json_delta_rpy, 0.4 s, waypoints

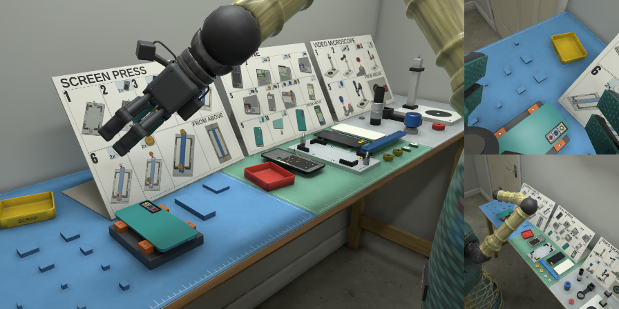R 669 28 1053, 68 31 -67, 33 -94 -9, 112. Base. Camera 250 504 1262, 40 -84 -37, -90 -43 0

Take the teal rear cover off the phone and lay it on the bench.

{"arm": {"position": {"x": -9.1, "y": -13.7, "z": -57.7}, "rotation": {"roll": -5.7, "pitch": 12.6, "yaw": -23.4}}}
